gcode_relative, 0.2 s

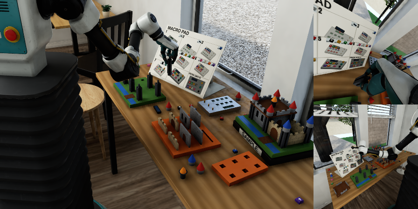R 457 -510 180, 1 0 -100, 3 -100 0, 7, tips 15 31 124, 16 61 125, 6 45 63, -10 42 56, -22 41 51. Base. Camera -915 -538 728, 86 6 -50, 7 -100 0

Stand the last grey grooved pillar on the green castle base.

G91 G1 X15.2 Y18.4 Z-2.0 A0.1 B-0.1 C3.3 S0.0
M100 (base) 0.1 0.0 0.1
